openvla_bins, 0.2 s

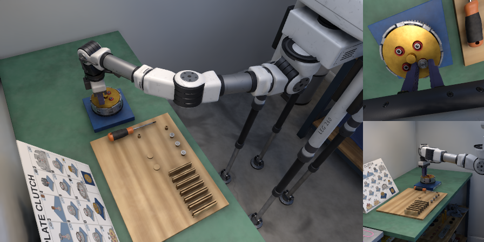R -317 -86 1102, -7 62 78, 36 74 -56, 20. Base. Camera 933, 7 -62 -78

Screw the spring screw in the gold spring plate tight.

128 128 128 128 128 128 78 128 128 128
